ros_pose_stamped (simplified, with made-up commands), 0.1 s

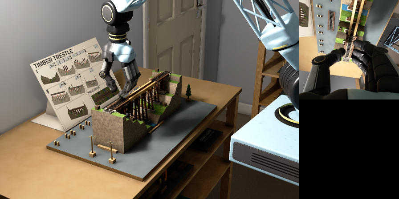R 681 117 229, 1 0 -100, -96 -28 -1, 20, tips 0 -23 176, 30 20 178, 0 21 178, -30 21 178. Base. Camera -278 1166 834, 56 -72 -42, -79 -61 -1
pose: {position: {x: 0.6808, y: 0.1168, z: 0.2288}, orientation: {x: -0.801, y: 0.599, z: -0.002, w: 0.002}}
gripper: {position: 0.0202}
thumb: {thumb_x: 0.0000, thumb_y: -0.0230, thumb_z: 0.1756}
index: {index_x: 0.0303, index_y: 0.0204, index_z: 0.1781}
middle: {middle_x: 0.0000, middle_y: 0.0205, middle_z: 0.1780}
ring: {ring_x: -0.0303, ring_y: 0.0205, ring_z: 0.1781}
base: {forward: 0.0000, left: 0.0000, turn_left: 0.000}

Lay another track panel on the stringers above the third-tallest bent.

pose: {position: {x: 0.6937, y: 0.1005, z: 0.2339}, orientation: {x: -0.845, y: 0.534, z: -0.002, w: 0.002}}
gripper: {position: 0.0206}
thumb: {thumb_x: 0.0000, thumb_y: -0.0227, thumb_z: 0.1757}
index: {index_x: 0.0303, index_y: 0.0205, index_z: 0.1780}
middle: {middle_x: 0.0000, middle_y: 0.0207, middle_z: 0.1781}
ring: {ring_x: -0.0303, ring_y: 0.0207, ring_z: 0.1781}
